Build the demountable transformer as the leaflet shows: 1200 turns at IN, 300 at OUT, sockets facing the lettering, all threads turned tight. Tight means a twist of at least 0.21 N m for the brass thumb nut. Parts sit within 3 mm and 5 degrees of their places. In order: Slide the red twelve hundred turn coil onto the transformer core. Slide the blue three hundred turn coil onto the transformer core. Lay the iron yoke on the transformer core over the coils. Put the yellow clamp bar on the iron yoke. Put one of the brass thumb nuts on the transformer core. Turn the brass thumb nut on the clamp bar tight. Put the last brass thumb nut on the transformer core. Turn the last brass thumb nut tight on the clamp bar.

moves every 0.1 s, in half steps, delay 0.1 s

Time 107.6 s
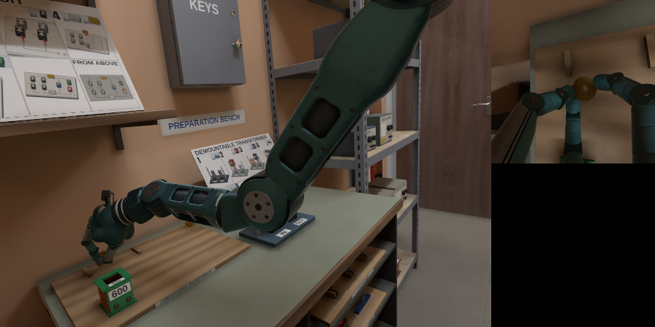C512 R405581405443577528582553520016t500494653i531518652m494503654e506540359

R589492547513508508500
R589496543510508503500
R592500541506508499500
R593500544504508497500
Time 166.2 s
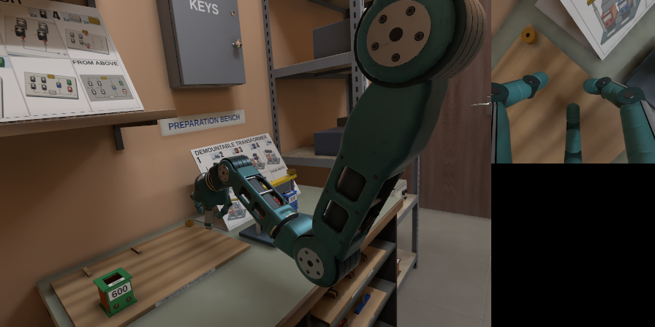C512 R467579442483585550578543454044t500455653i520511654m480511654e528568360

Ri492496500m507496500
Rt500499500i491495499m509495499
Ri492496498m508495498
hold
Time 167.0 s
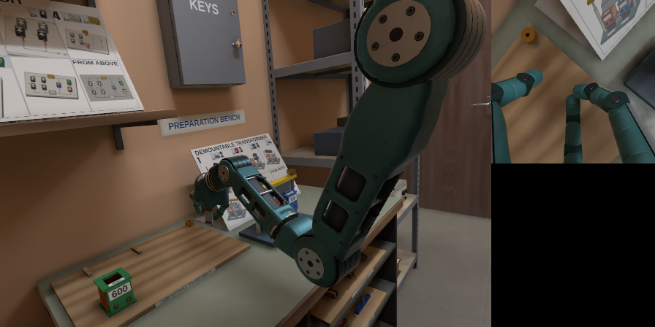C512 R466579442482585550578543455029t500450653i508505653m492504653e528568360

R461500536517472496500
R450506542515474490500
R442508545514480484500
R442508545511484477500
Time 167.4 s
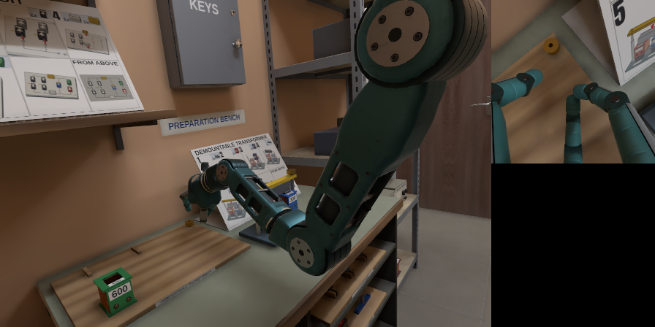C512 R458579450477580555587542475029t500450653i508505653m492504653e525565364

R452508547508488471500
R466508548504494468500
R476508547500498468500
R484508544498502468500
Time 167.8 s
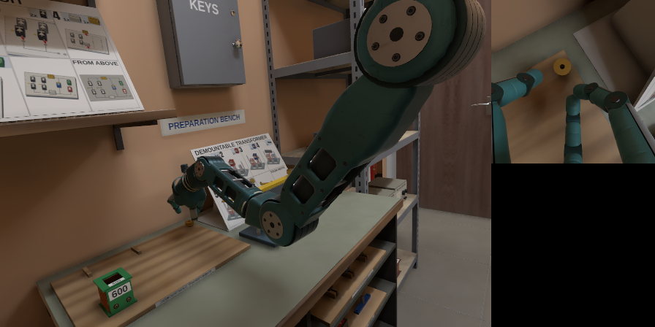C512 R449581460490581557596524483029t500450653i508505653m492504653e515556374

R491508541498504468500
R494508534498504469500
R496504518498502482500
R500502504
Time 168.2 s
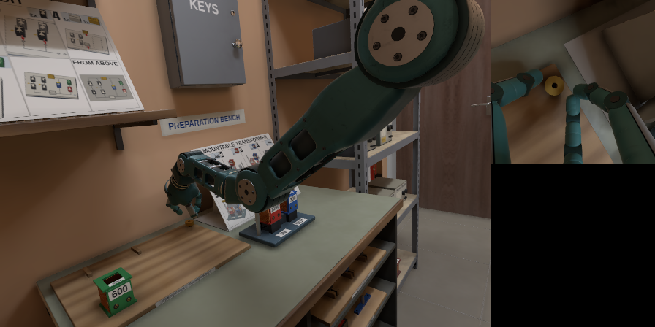C512 R448582468509583556598503480029t500450653i508505653m492504653e504542383

hold
hold
R500520500
R500538502
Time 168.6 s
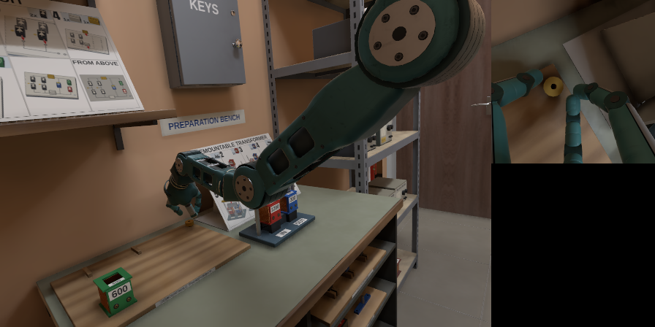C512 R448583468511583555598501480029t500450653i508505653m492504653e503540384

R500538502
R498526502
R494516499
R492510501
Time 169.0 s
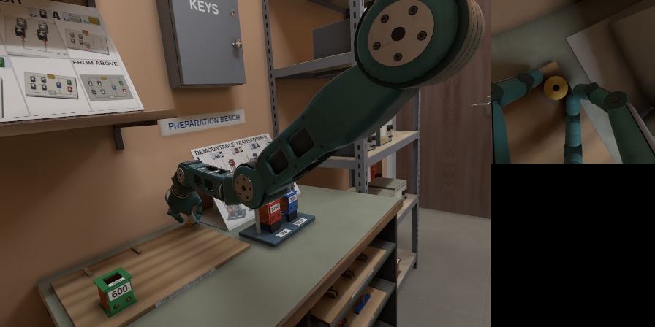C512 R448590469511583555598500480029t500450653i508505653m492504653e503540384

R494506501
hold
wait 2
Rt500503500i497498500m503498500
Rt500505500i496498500m504498500
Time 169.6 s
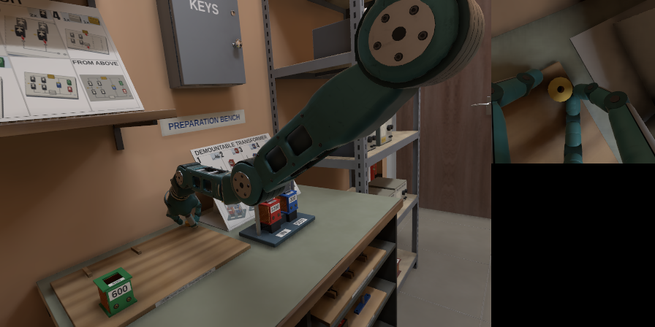C512 R447591469511583555598501480028t500450653i508505653m492504653e502539385

hold
Rt500505500
Rt500505500
Rt500505500i497498498
